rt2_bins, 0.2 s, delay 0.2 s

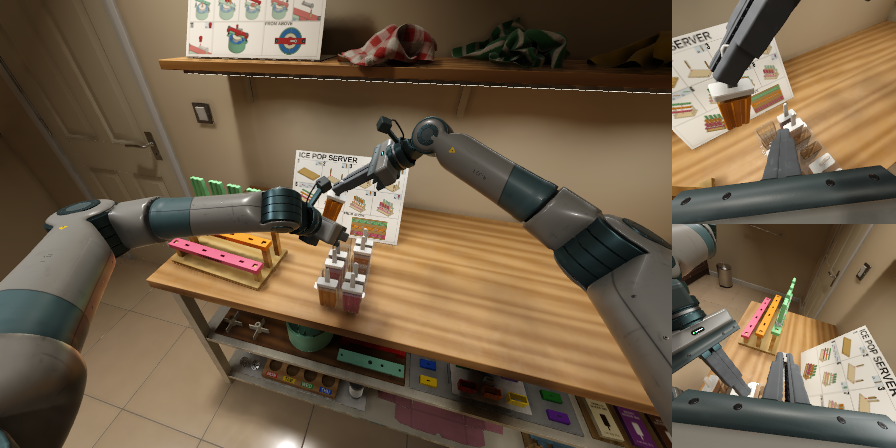R 723 164 1155, 8 79 -61, 99 1 15, 5. L 662 137 1043, 64 -31 -70, -42 -91 1, 0. Base. Head 14 37. Camera 140 23 1490, 77 20 -60, 25 -97 0

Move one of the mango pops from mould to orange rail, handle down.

0 113 132 145 173 107 132 255 136 139 145 81 137 122 175 128 128 128 128 128
